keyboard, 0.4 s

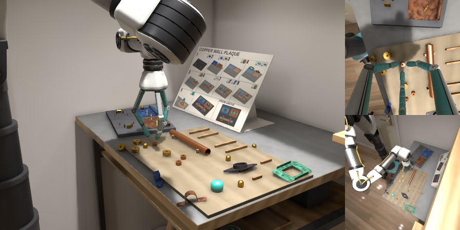R -58 359 966, 0 100 0, 99 0 -15, 27, tips 0 -20 200, 17 10 199, -17 10 199. Base. Camera 406, 0 29 96, 100 1 0

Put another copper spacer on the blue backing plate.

> d1 f18 x1 thumb 0 2 -1 index -1 0 0
